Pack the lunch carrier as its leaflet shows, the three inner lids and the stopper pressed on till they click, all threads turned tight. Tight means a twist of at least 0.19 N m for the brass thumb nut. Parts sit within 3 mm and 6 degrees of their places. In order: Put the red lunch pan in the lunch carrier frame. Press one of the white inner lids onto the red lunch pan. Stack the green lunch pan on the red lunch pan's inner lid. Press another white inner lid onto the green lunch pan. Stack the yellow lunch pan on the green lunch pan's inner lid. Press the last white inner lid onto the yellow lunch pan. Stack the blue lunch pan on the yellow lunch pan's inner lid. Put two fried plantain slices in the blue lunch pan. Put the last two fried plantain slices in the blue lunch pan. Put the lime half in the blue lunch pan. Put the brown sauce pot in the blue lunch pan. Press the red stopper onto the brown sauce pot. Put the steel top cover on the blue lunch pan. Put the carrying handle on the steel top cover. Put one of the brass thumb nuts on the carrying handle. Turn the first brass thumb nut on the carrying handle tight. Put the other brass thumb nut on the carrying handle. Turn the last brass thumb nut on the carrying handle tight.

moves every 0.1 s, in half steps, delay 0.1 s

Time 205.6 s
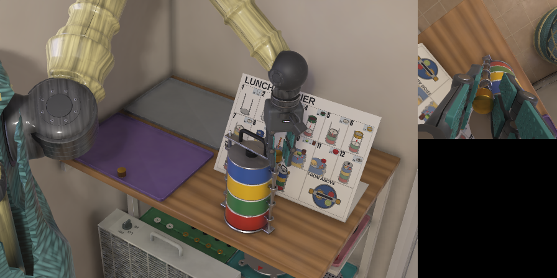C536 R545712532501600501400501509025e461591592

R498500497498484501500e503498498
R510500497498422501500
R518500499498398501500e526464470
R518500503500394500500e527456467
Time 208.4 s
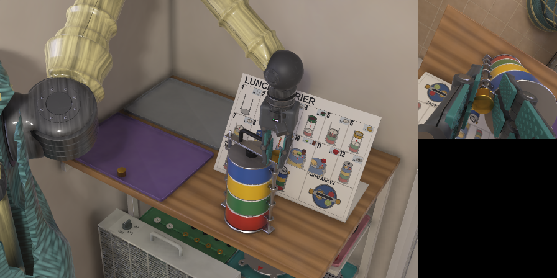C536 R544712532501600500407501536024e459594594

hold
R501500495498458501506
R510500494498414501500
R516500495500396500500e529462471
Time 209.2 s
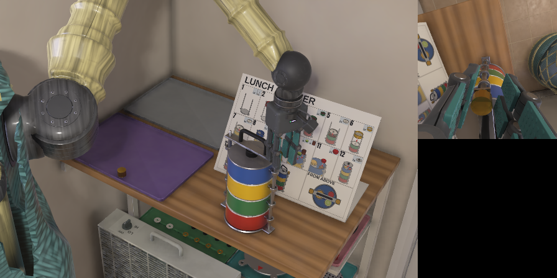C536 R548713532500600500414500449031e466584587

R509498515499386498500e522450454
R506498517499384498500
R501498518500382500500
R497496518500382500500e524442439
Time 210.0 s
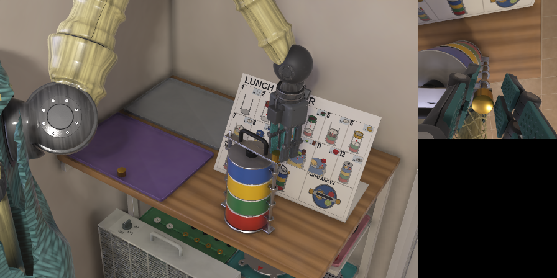C536 R549713538500600500555500417027e475563566

R503500482499616503500e478560564
R499500479500620500500e476560561
R495502480500620500500e475560559
R490502480500618500500e476560554
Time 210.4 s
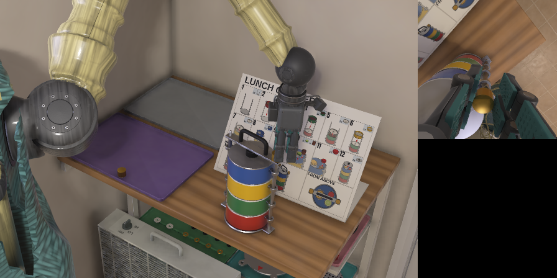C536 R550713535500600501483501401025e471573577

R487502482498616501500e476556549
R484502484498614501500e476554545
R481502488498610501500e475552540
R480502491499608503500e476552538
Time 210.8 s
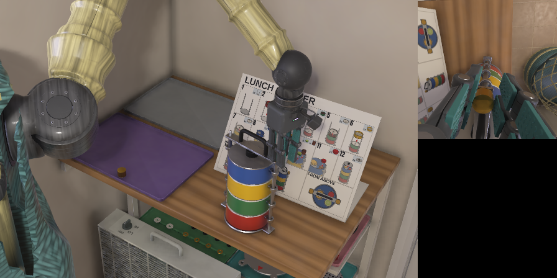C536 R548713532501600501414501449025e466584587

R481502495499606503500e474546534
R480502498499600503510e475540529
R489502497498536501505e491518512
R504502495498454501500e513488490
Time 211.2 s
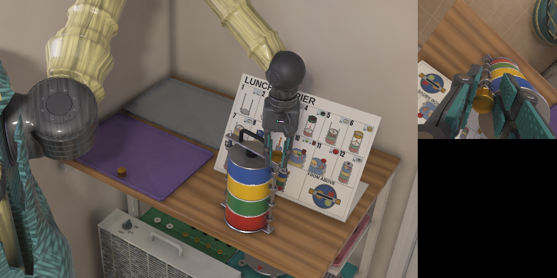C536 R544713532501600501403501524027e460593594

R515498498498408501500
R517498501500396500500
R516498507499392498500e524458467
R512498509499390498500e523454465
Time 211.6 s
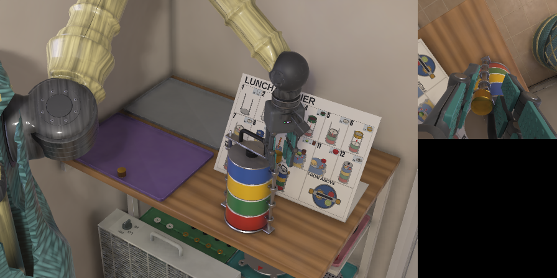C536 R547713531500600500404500472030e464588590

R512498512499388498500e521454462
R511498514499386498500e521452457
R508498516499384498500e519448454
R501498518499384498500e520446448
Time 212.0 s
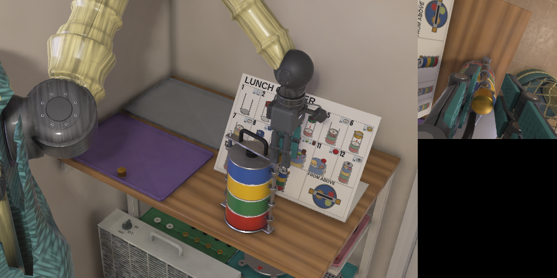C536 R549713534500600500458500409030e469578581

R497498518500384500500e522444443
R494496517500384500500e522444436
R494498513500412500491
R499498498500500500500
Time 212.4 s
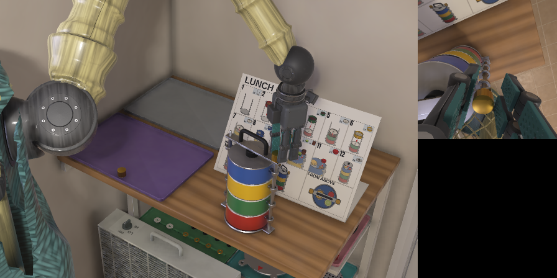C536 R549713538500600500543500410030e474566569

R502500487500580500500e482540548
R503500482500614500500e479556562
R499500479500620500500e479558562
R495500480500620500500e477560558
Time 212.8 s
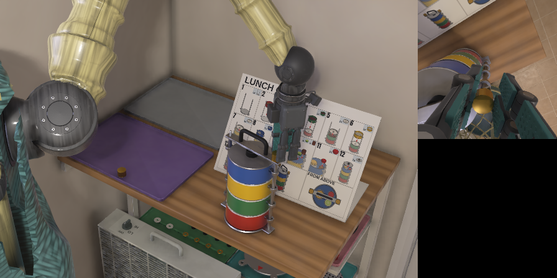C536 R550713536500600500509500400025e472571574

R490500480500618500500e476560554
R487500482498616501500e476558549
R484502484498614501500e478554541
R483502487499612503500
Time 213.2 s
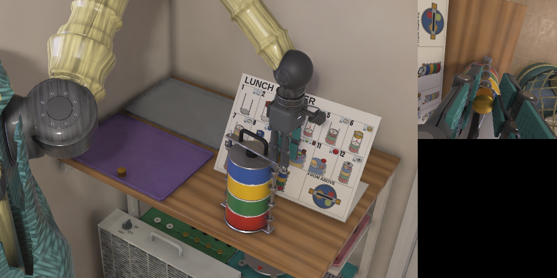C536 R549713533500600501429501429025e467582585

R480502491499608503500
R480502493499606503500
R480502498499604503500
R484502500497578502500
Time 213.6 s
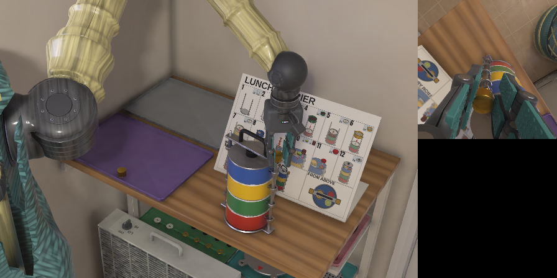C536 R545713532501600501401501512025e461594594

R490502499497536502500
hold
hold
R501502495500458500510e515480486
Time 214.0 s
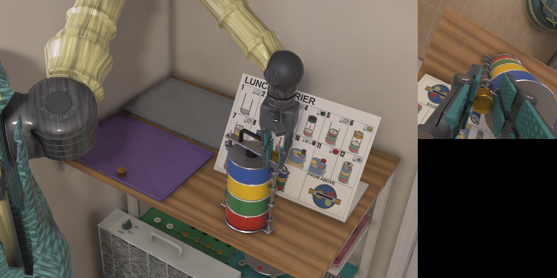C536 R544713532501600500407501536024e459596596

R508502493500416500506
R514500496498398501500
R517498501498394501500e525462471
R516498507499392498500e523456465
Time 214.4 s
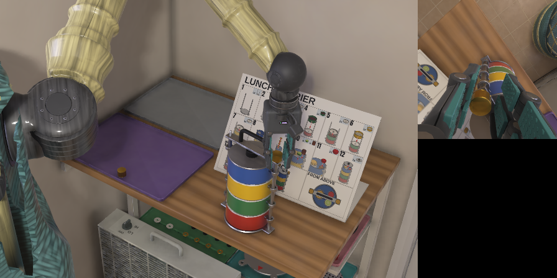C536 R546713531500600500401500487031e463591592

R512498509499390498500e521456464
R512498512499390498500e521456464
R509498515500390500500e520452460
R507498515500388500500e518450456
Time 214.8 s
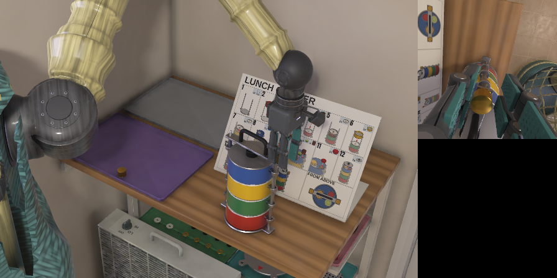C536 R549713533500600500442500418031e468581584

R501498518499384498500e517448450
R497496518501384497500e518444445
R494496517501384497500e521442438
R495498510500420500491e515460456
